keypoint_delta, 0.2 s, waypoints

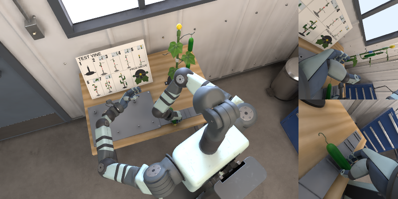R 53 1337 549, -13 99 -3, 95 13 27, 21, tips 13 22 104, 18 56 105, 3 55 105, -10 53 102. L -142 1115 620, 92 -34 17, 1 -43 -90, 60, tips 13 -4 105, 17 -74 105, 3 -80 105, -11 -79 102. Base. Camera 2091, -6 89 46, 100 7 0

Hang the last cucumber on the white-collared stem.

R499479504514501502486497494t499512497i500494499m500496498r500497499 L501499500500509516499494485t499492500i500507500m500511500r500510500 B500500500
